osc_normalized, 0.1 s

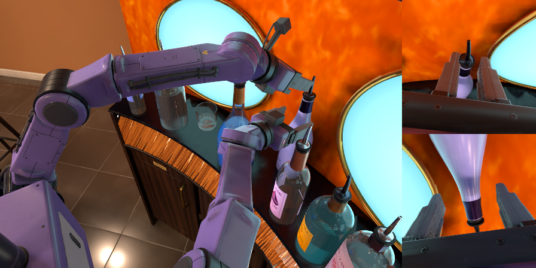R 721 48 237, 96 16 -22, -16 99 0, 74. L 723 58 348, 85 -5 -53, -6 -100 0, 28. Camera 272 -315 717, 31 65 -70, 87 -48 -5

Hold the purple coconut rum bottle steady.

[0.032, 0.004, -0.004, 0.000, 0.000, 0.000, -0.57, 0.018, -0.002, -0.010, -0.015, 0.002, 0.006, 0.41]
